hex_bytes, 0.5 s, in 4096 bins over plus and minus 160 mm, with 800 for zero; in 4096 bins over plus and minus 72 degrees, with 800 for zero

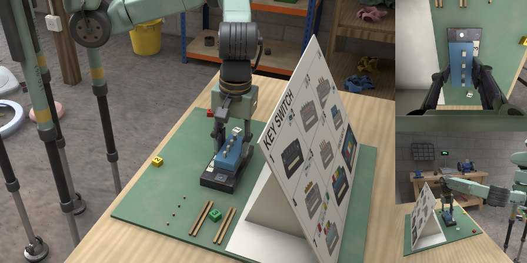R 71 566 720, 0 100 0, -92 0 39, 44. Base. Camera 642, 0 59 81, 100 1 0

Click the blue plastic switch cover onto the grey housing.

801802891800800800BF3800800800
